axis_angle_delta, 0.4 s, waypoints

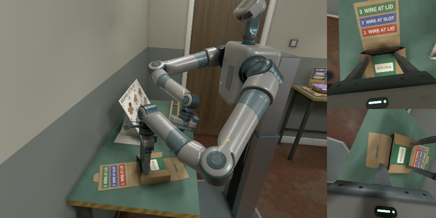R 410 181 70, 29 23 -93, 93 15 32, 0. L 550 265 52, 5 2 -100, 17 -98 -1, 98. Base. Camera 540 1001 670, -8 -91 -42, -100 6 5

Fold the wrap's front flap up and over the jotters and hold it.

right position: -5.8 -0.4 -2.7; rotation: 0.28 0.95 0.15 17.6
left position: -0.1 0.0 -0.8; rotation: -0.68 -0.73 -0.07 0.5
base: 0.0 0.0 0.0
